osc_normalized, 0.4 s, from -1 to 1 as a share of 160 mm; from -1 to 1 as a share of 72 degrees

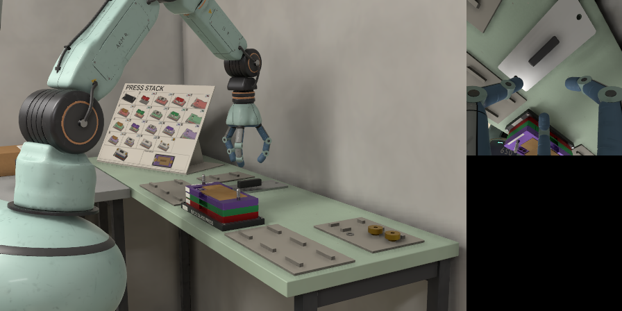R 512 -7 93, 1 -1 -100, -9 -100 1, 68, tips 0 -42 144, 36 21 144, -36 21 144. Base. Camera -693 -953 374, 76 62 -17, 63 -78 -2

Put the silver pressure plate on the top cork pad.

[0.248, 0.109, -0.264, 0.001, 0.009, -0.209, 0.04, 0.000, 0.000, 0.000, 0.000, 0.000, 0.000, 0.000, 0.000, 0.000, 0.000, 0.000, 0.000]
